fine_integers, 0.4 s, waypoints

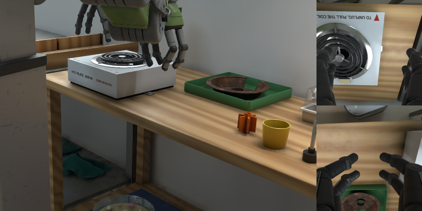R 401 -80 123, 0 0 -100, 27 96 0, 38, tips 19 -27 146, 18 27 146, -18 27 146, -18 -27 146. L 514 214 148, 0 -1 -100, 26 97 -1, 126, tips 19 75 147, 18 -74 147, -18 -73 147, -18 74 147. Base. Camera -589 -649 384, 82 48 -31, 51 -86 4
40109,-8034,12345,-4227,-31095,-29,3752,1877,-2696,14628,1842,2656,14626,-1842,2679,14621,-1842,-2668,14632,51422,21415,14753,4077,31110,-105,12610,1899,7463,14678,1842,-7428,14682,-1842,-7345,14711,-1842,7426,14677,0,0,0

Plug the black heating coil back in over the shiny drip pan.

40104,-8019,12346,-4226,-31094,-17,3757,1878,-2651,14623,1842,2690,14621,-1842,2664,14623,-1842,-2626,14625,51263,25533,14900,4078,31148,-15,12610,1937,7441,14672,1842,-7416,14690,-1842,-7328,14679,-1842,7371,14670,-10,3,1
